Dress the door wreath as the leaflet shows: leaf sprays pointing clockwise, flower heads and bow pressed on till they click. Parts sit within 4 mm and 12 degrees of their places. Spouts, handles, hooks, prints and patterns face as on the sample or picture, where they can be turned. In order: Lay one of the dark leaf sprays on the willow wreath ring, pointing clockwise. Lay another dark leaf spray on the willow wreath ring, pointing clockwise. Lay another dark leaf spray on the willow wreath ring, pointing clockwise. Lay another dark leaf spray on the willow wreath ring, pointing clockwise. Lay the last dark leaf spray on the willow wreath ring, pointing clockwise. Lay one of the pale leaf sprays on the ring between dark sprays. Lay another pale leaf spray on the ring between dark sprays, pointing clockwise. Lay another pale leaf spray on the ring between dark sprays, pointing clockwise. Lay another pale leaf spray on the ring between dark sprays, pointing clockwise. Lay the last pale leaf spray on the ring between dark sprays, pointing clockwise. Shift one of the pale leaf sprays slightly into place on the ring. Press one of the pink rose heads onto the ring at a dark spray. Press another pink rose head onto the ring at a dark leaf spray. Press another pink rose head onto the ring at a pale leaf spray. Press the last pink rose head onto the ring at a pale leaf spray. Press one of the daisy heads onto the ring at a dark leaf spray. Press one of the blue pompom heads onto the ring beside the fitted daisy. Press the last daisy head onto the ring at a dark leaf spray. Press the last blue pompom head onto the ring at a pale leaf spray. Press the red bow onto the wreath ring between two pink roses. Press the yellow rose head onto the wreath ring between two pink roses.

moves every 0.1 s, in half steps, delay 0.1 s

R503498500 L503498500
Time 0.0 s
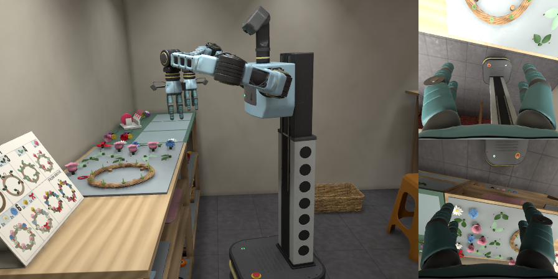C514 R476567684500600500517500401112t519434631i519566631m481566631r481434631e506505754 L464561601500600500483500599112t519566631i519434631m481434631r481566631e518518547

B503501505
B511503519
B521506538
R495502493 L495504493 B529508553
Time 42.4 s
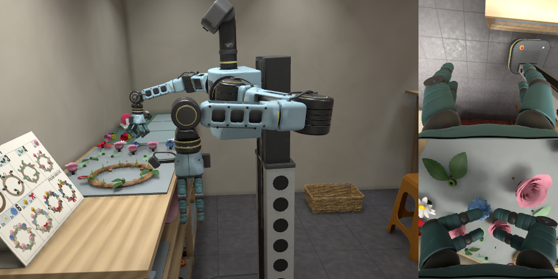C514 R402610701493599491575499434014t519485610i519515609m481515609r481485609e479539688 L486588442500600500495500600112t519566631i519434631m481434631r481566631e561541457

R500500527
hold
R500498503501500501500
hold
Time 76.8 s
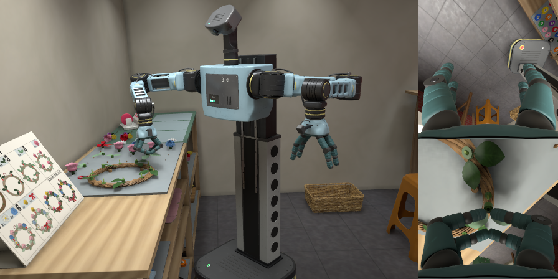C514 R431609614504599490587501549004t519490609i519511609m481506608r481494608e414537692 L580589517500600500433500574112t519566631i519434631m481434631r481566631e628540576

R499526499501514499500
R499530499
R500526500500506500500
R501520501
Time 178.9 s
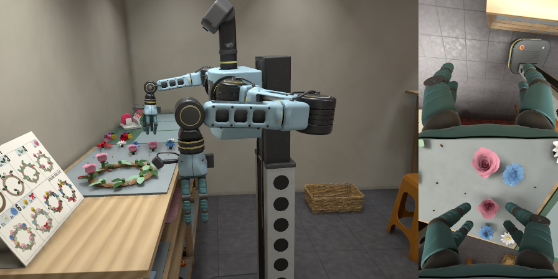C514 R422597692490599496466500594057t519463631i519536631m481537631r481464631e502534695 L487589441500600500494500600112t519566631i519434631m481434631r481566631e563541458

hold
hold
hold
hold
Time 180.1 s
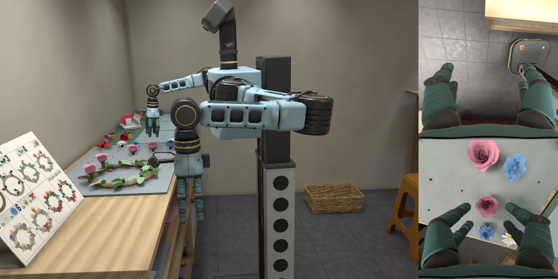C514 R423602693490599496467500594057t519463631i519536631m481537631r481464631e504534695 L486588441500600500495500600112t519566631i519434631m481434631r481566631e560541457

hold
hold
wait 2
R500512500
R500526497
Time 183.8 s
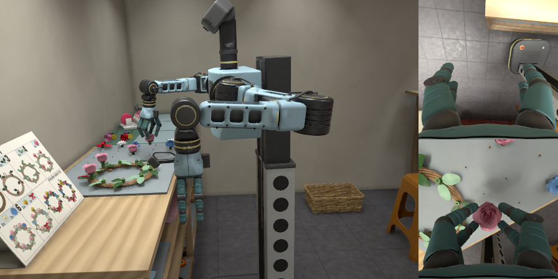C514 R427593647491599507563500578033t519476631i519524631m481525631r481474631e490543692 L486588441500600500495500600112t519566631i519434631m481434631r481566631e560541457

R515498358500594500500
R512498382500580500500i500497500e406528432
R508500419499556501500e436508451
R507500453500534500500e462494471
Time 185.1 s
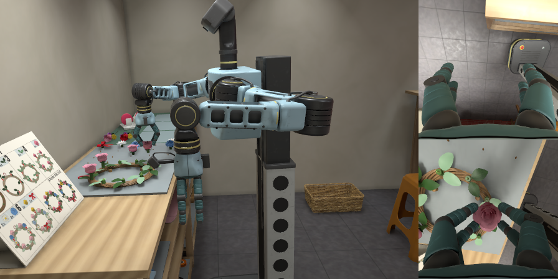C514 R430593616498599511598500519032t519476630i519524631m481525631r481475631e466550677 L486589441500600500495500600112t519566631i519434631m481434631r481566631e560541457

hold
R503500503
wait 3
R499510507500502500500t500503499i500495499m500493498r500507498
R496522513t500505499i500493498m500490497r500510498
R494536516497504500500i500492498
R495542517r500510498
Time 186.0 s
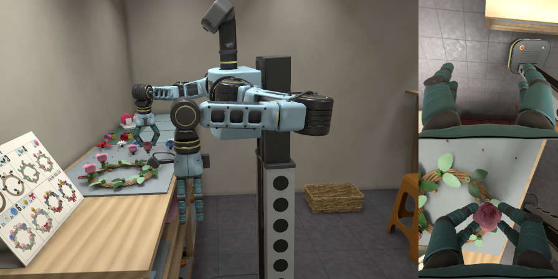C514 R430595617498599511598500519031t519476630i519524631m481525631r481475631e467550678 L486589441500600500495500600112t519566631i519434631m481434631r481566631e560541457

R498540511
R499530507
R501522501
R501516501
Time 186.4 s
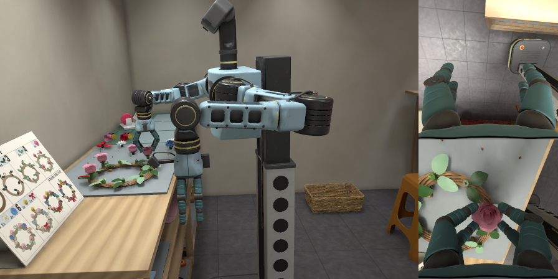C514 R429601619498599510599500517031t519477630i519524631m481525631r481474631e469552679 L486589441500600500495500600112t519566631i519434631m481434631r481566631e560541457

R503512500
R501510501
R501510501
R503510503
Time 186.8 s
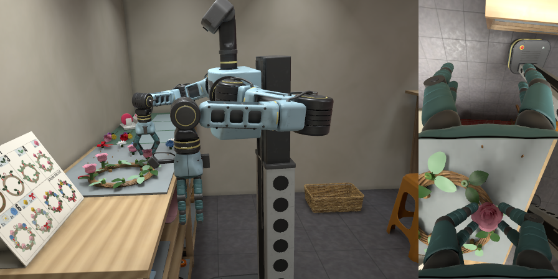C514 R429604619498599510598500517032t519476631i519524631m481525631r481474631e469553679 L486589441500600500495500600112t519566631i519434631m481434631r481566631e560541457

R503508503
hold
R501504501
hold
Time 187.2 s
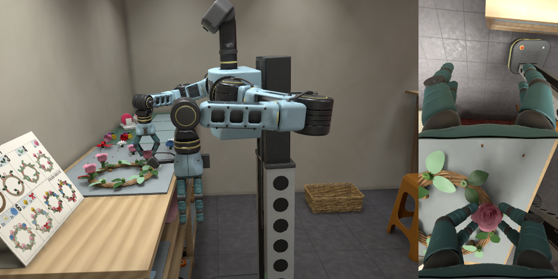C514 R429605619498599510598500517032t519476631i519525631m481525631r481474631e469553679 L486589441500600500495500600112t519566631i519434631m481434631r481566631e560541457

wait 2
Rt499510497i500484495m500482494r500520493
Rt499516494i500474490m500473489r500530488
R503504503t499517494i500473490m500471489r500531488
R503506503r500530488
R503508503
R503510503
R502512504
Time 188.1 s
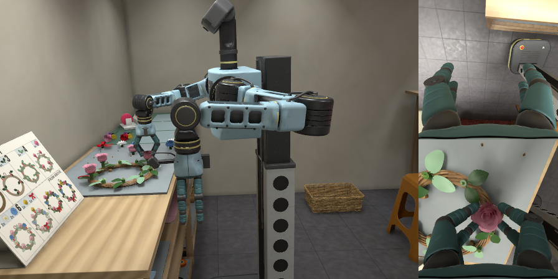C514 R429605619498599510598500517030t519478630i519523630m481525630r481474631e469553679 L486589441500600500495500600112t519566631i519434631m481434631r481566631e560541457

R502512504
hold
hold
R501502501t500512496i500480493m500478492r500523492
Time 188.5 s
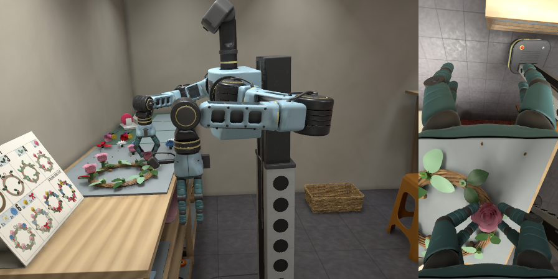C514 R429606619498600510598500517029t519478630i519523630m481525630r481474631e470554679 L486589441500600500495500600112t519566631i519434631m481434631r481566631e560541457

R501498501t500504499i500493498m500492498r500508498
Rt500499500i500501500m500501500r500499500
R500496503t500497500i500503500m500503500r500497500
R501492501t500495500i500505500m500505500r500496500
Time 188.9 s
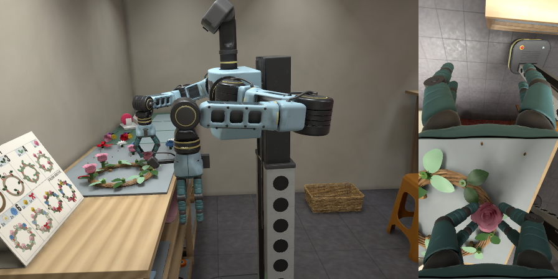C514 R429606619498599510598500517033t520476630i519525631m481526630r481473631e469554679 L486589441500600500495500600112t519566631i519434631m481434631r481566631e560541457

R502484504t499487500i500512500m500511500r500489500
R496468513t499487501i500513500m500513500r500488500
R490454529497498500500t499492501i500508500m500508500r500493500
R472454561493494499500m500502500r500498500
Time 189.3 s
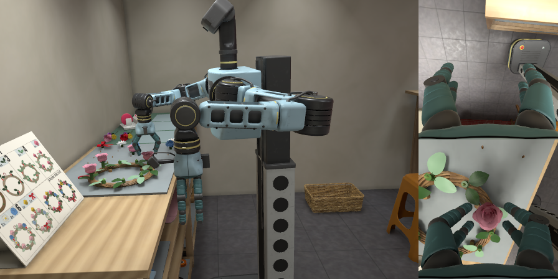C514 R428603620498599510598500517055t519464631i519536631m481536631r481463631e470553679 L486589441500600500495500600112t519566631i519434631m481434631r481566631e560541457

R457462593491488498500r500502500
R441476627489484498500
R432488648487482496500
R424498660486482498500
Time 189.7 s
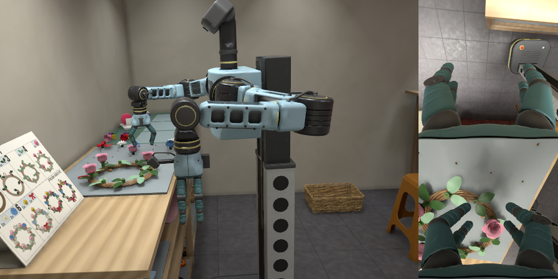C514 R421597635499600504597500524057t518464631i519537631m481537631r481463631e475548684 L486589441500600500495500600112t519566631i519434631m481434631r481566631e560541457

R423504664486482498500
R423512664486482498500
R424518660487482496500
R432522645489484498500
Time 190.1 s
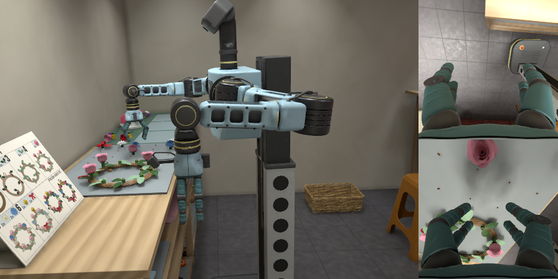C514 R408598661502600495594500534057t518464631i519537631m481537631r481463631e480546687 L486589441500600500495500600112t519566631i519434631m481434631r481566631e560541457

R445520622491486498500
R461516586496490499500
R477510552
hold
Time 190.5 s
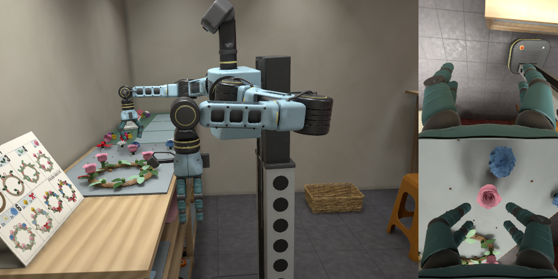C514 R399601680505599489591500541057t518464631i519537631m481537631r481463631e473547683 L486588442500600500495500600112t519566631i519434631m481434631r481566631e560541457

R498502509501498501500
hold
R500500500
hold
hold
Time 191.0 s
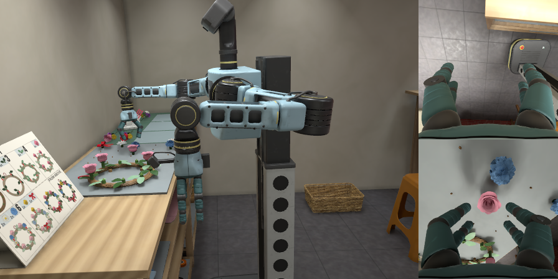C514 R398602682504599490591500542057t518464631i519537631m481537631r481463631e472548682 L486589441500600500495500600112t519566631i519434631m481434631r481566631e560541457

hold
R503500500
hold
R503506500500504500500
R504518498500508500500
R507532498500510500500
R507544498499508499500
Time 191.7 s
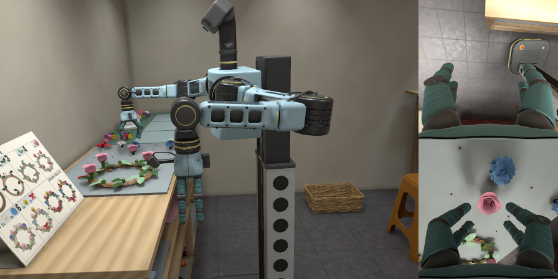C514 R398603681504599490592500540057t518464631i519537631m481537631r481463631e472548682 L486589441500600500495500600112t519566631i519434631m481434631r481566631e560541457

R507546498
R504540498
R501530499
R501520499
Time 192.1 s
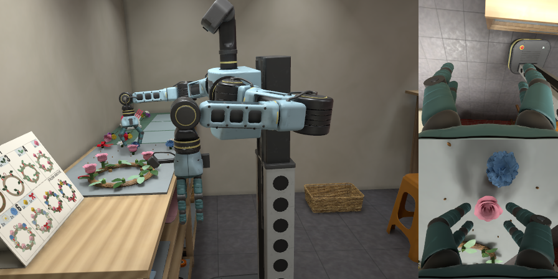C514 R399610681505599489593500537057t518464631i519537631m481537631r481463631e472550682 L486588441500600500495500600112t519566631i519434631m481434631r481566631e560541457

R503514500t500512500i500488500m500488500r500512500
R503508500
Rt500512500i500488500m500488500r500512500
Rt500502500i500497500m500497500r500503500
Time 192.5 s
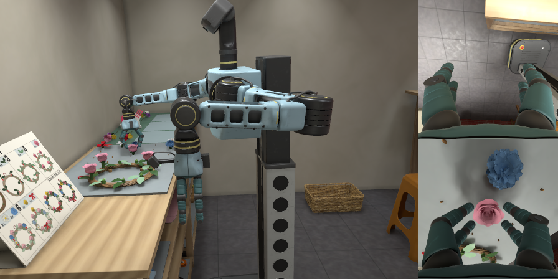C514 R399613681505599489593500537043t518471631i519530631m481530631r481470631e472551682 L486589441500600500495500600112t519566631i519434631m481434631r481566631e560541457

Rt500503499i500495499m500495499r500505499
hold
hold
hold
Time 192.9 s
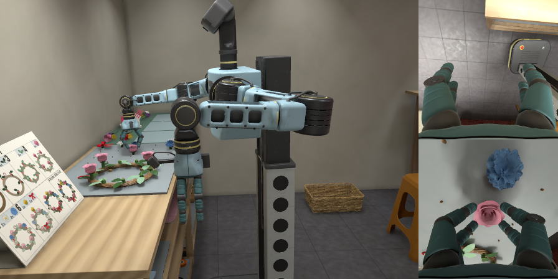C514 R399613681504599489593500537037t518474631i519527631m481527631r481473631e472551682 L486589441500600500495500600112t519566631i519434631m481434631r481566631e560541457

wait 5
R501500499
hold
hold
R500492500
R501484499
R504462493500494503500
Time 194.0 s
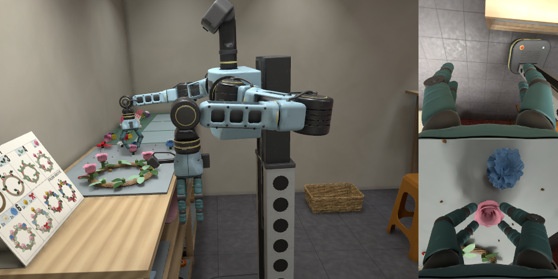C514 R399613681505599489593500537036t518475631i519527631m481526631r481474631e472551682 L486589441500600500495500600112t519566631i519434631m481434631r481566631e560541457

R508440483501486501500r500503499
R515418460500464500500
R520404435500444500500m500498500
R527408409500420500500e500472506
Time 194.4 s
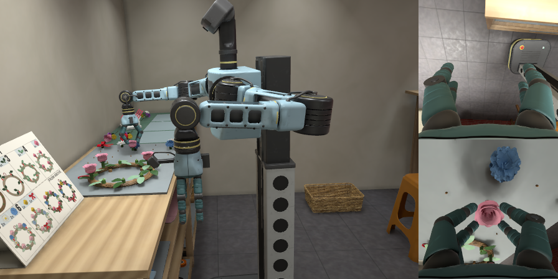C514 R399605678504599490590500544036t518475631i519526631m481526631r481475631e473549683 L486588441500600500495500600112t519566631i519434631m481434631r481566631e560541457

R532422392500406500500e496476502
R536450382501396499500
R538472376500392497500r500502500
R537488375500390497500
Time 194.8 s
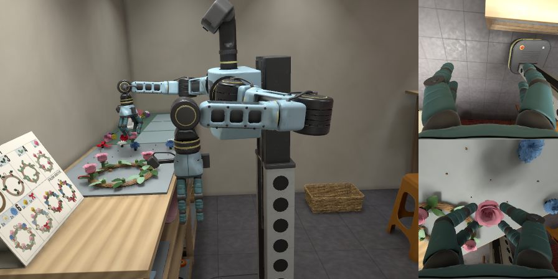C514 R404592663508600494560500580035t518475631i519526631m481526631r481475630e473545684 L486589441500600500495500600112t519566631i519434631m481434631r481566631e560541457

R537496375499390499500
R538498373499390499500m500497499
R540500375499390499500
R540500375499392499500
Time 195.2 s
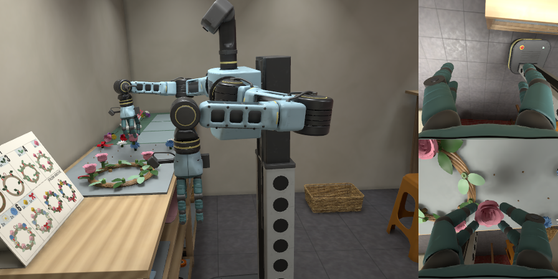C514 R410591642510599501502499600035t518475631i519526631m481526631r481475631e469546681 L486589441500600500495500600112t519566631i519434631m481434631r481566631e560541457

R540500377500392497500
R538500376499392499500e452494455
R538502376499392499500e449490446
R540504377499392499500e449492441
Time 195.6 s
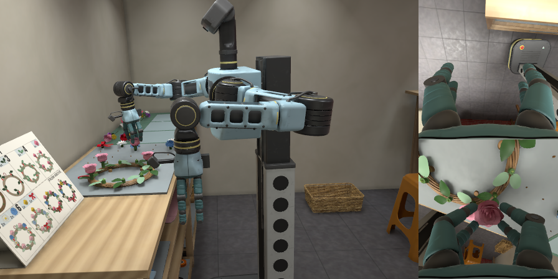C514 R416591619508599508438499578035t518475631i519526631m481525630r481475631e460546672 L486589441500600500495500600112t519566631i519434631m481434631r481566631e560541457

R540508377500392500500e450484439
R540516380500392500500e449482431
R539520385500396500500e455492430
R535520397499408499500e462500431
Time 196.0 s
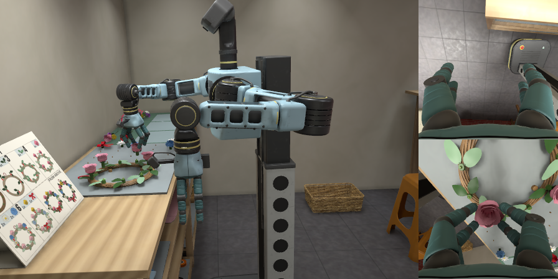C514 R422593599502599512404499528035t518475631i519526631m481525630r481474631e452544661 L486589441500600500495500600112t519566631i519434631m481434631r481566631e560541457

R528518415499424499500
R521512441499446499500
R514508467499466499500
R508504485
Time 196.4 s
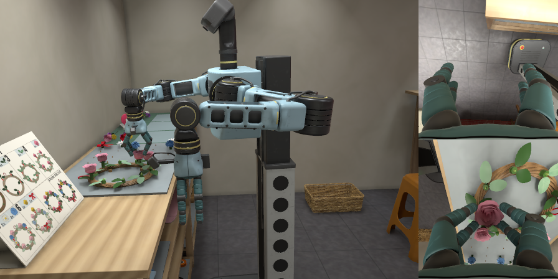C514 R426595586498599512401500489035t518475631i519526631m481525630r481474631e448545654 L486589441500600500495500600112t519566631i519434631m481434631r481566631e560540457

hold
R503502500
Rr500503499
Rt500502500
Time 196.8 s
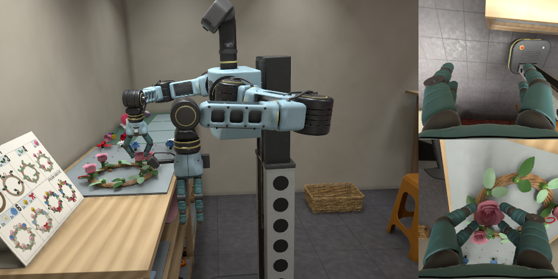C514 R427596584498599512402500482036t519475631i519527631m481526630r481474631e447545652 L486589441500600500495500600112t519566631i519434631m481434631r481566631e560540457

hold
hold
hold
R500500503
hold
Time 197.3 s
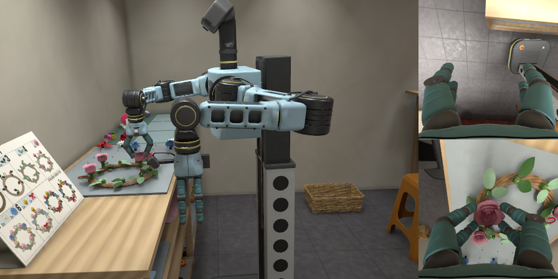C514 R427596584498599512402500482037t519474631i519527631m481526630r481474631e447545652 L486589441500600500495500600112t519566631i519434631m481434631r481566631e560540457

R502500504
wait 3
R503506497499498501500t500504499i500494499m500496499r500506499
R505514491500496500500t500506498i500491498m500493498r500509498
R508520485500494500500m500492498
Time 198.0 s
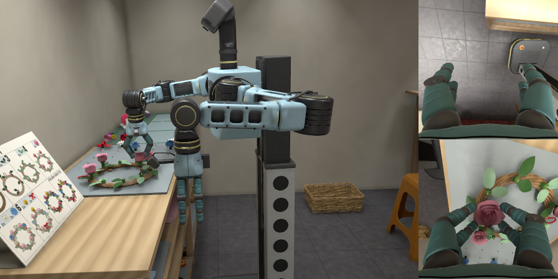C514 R427597585498599511402500482037t519474631i519527631m481526630r481474631e448545652 L486589441500600500495500600112t519566631i519434631m481434631r481566631e560540457

R508524485501494501500
R507524490i500490498
R504522496
R503518500
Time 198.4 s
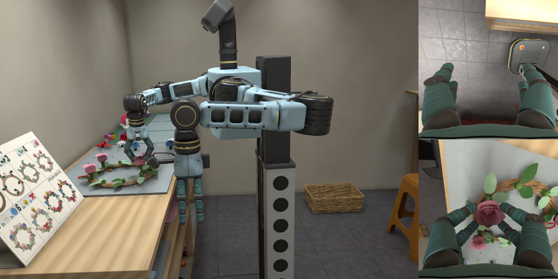C514 R428601582497599512402500479036t519475630i519527631m481526630r481474631e447547650 L486589441500600500495500600112t519566631i519434631m481434631r481566631e560540457

R501516501
R501514501
R501512501
R501510501
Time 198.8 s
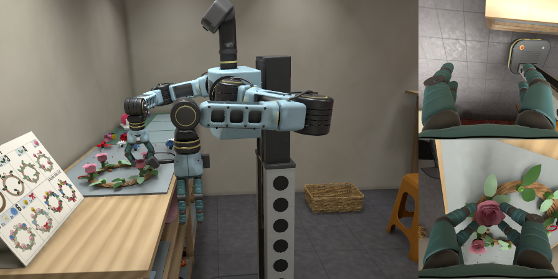C514 R428603582497599512402499479036t519475630i519527631m481526630r481474631e447548650 L486589441500600500495500600112t519566631i519434631m481434631r481566631e560540457

R501508501
R502506504
R502506504
hold
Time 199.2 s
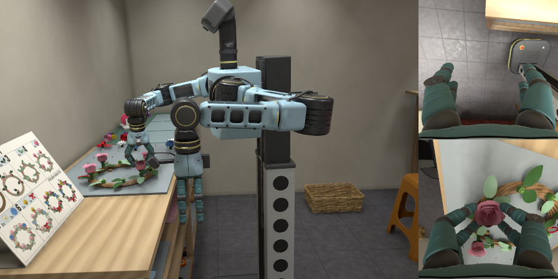C514 R428605582497599512402499478036t519475630i519527631m481526630r481474631e447549650 L486589441500600500495500600112t519566631i519434631m481434631r481566631e560540457

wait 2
Rt500510498i500483495m500485496r500516496
R501504501t500516495i500473490m500475491r500525491
Rt500517495i500472490m500474491r500527490
R501506501i500472490
R501508501
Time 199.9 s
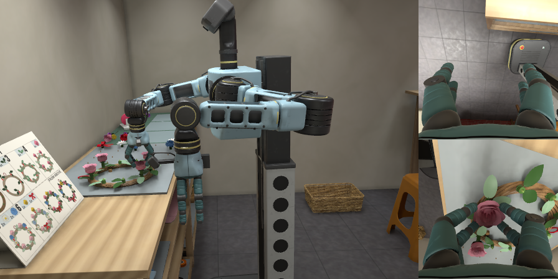C514 R428605582497599512402499478034t519476630i519526630m481524630r481476630e447549650 L486589441500600500495500600112t519566631i519434631m481434631r481566631e560540457

R503512503
R503514503
R503514503
hold
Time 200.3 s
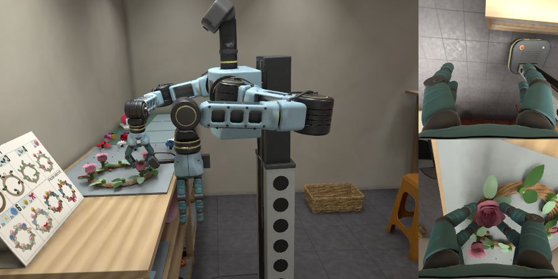C514 R428606582496599512402499478033t519476630i519525630m481523630r481476630e447549650 L486589441500600500495500600112t519566631i519434631m481434631r481566631e560540457

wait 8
R501504501t499513496i501478492m501481493r501521492
R501500501t500505499i500491498m500493498r500508498
Rt500499500i500501500m500501500r500499500
R500498503t500497500i500503500m500503500r500497500
R500494503t500495500i500505500m500505500r500495500
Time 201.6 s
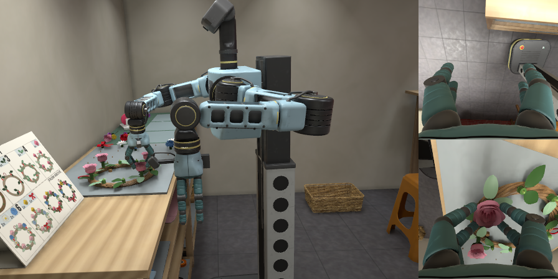C514 R428606582497599512402499478037t519474630i519527630m481525630r481474630e447549650 L486589441500600500495500600112t519566631i519434631m481434631r481566631e560540457

R500488503t500489500i500510500m500512500r500489500
R501472511499502499500t499488500i500511500m500512500r500488500
R499458528499504499500t499493501i500506501m500508501r500492501
R494454561496510499500t499498501r500497501
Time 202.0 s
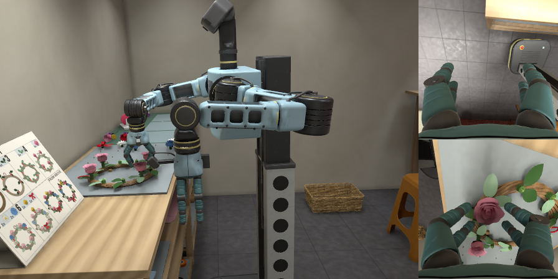C514 R428604582497599512402500479057t519463630i519536631m481535630r481465631e447549650 L486589441500600500495500600112t519566631i519434631m481434631r481566631e560540457

R488462597496516499500
R483476630493522499500t500501500r500501500
R480490654493526499500t500505500i500495500m500495500r500505500
R478498668492530500500
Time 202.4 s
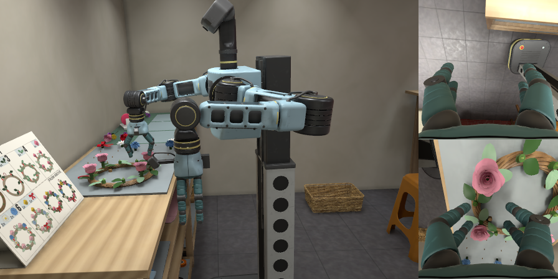C514 R425598598498600508401500488058t518463631i519537631m481537631r481463631e452546662 L486589441500600500495500600112t519566631i519434631m481434631r481566631e560540457

R479504674492530500500t500505500i500495500m500495500r500505500
R479506674492530500500t500505500i500495500m500495500r500505500
R478510668493528499500t500505500i500495500m500495500r500505500
R480512651494526500500t500505500i500495500m500495500r500505500
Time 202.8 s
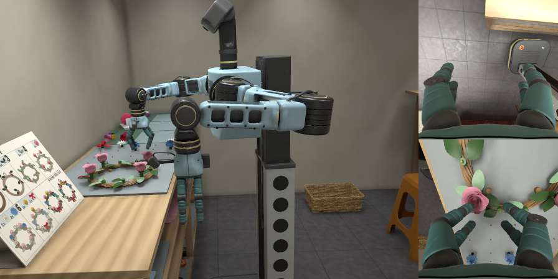C514 R421599626500600503400499505046t518469631i519531631m481531631r481469631e469544681 L486589441500600500495500600112t519566631i519434631m481434631r481566631e560540457

R484512626494522500500t500505500i500494500m500495500r500506500
R491508588496516502500t500505500i500494500m500495500r500506500
R495504554t500505500i500494500m500495500r500506500
R499502526t500505500i500494500m500495500r500506500
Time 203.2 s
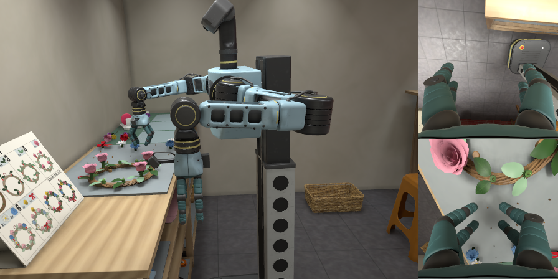C514 R419600645500600499401500516034t518475631i519525631m481526631r481475631e481542688 L486588441500600500495500600112t519566631i519434631m481434631r481566631e560540457

Rt500505500i500494500m500495500r500506500
R501502501t500505500i500494500m500495500r500506500
Rt500505500i500494500m500495500r500506500
Rt500505500i500494500m500495500r500506500
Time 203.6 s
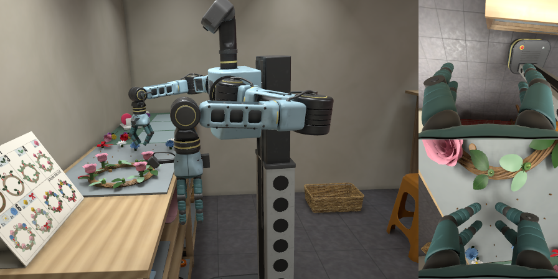C514 R418601647499600499402499517021t518481631i519519631m481520631r481481631e483542689 L486589441500600500495500600112t519566631i519434631m481434631r481566631e560540457

Rt500505500i500494500m500495500r500506500
Rt500505500i500494500m500495500r500506500
Rt500505500i500494500m500495500r500506500
R501500501t500505500i500494500m500495500r500506500
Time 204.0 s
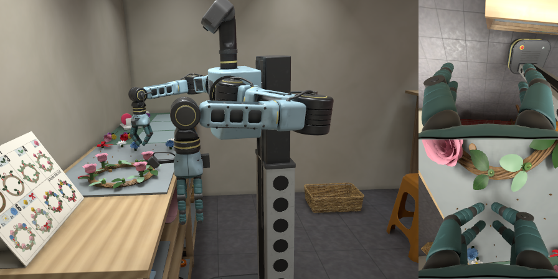C514 R418601647499600500402499517009t518487631i519512631m481515631r481488631e483542689 L486589441500600500495500600112t519566631i519434631m481434631r481566631e560540457

Rt500505500i500494500m500495500r500506500
Rt500505500i500494500m500495500r500505500
Rt500505500m500495500
R503506500500502500500m500495500
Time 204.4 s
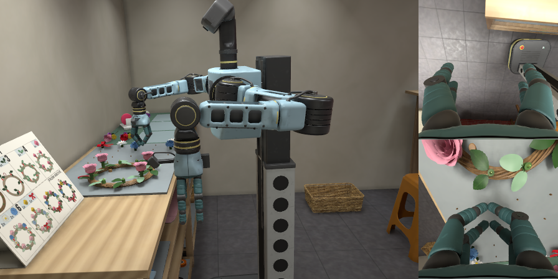C514 R418601647499600500402499517000t518492631i519506632m481509631r481494632e483542689 L486589441500600500495500600112t519566631i519434631m481434631r481566631e560540457

R504520498501506499500t500502499i500496498m500498499r500503499
R507536498t500505498i500493497m500495498r500507497
R507548498501508499500r500506497
R507558498500506500500i500493497m500494498r500507497
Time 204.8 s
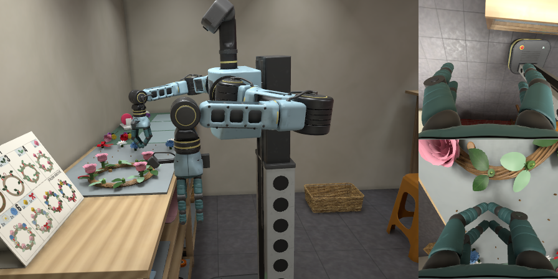C514 R419605647500600500402500520000t518494632i519506632m481508631r481495632e482542689 L486589441500600500495500600112t519566631i519434631m481434631r481566631e560540457

R506562500
R504558501
R504548501t500504498m500495498r500505498
R503536500i500494497
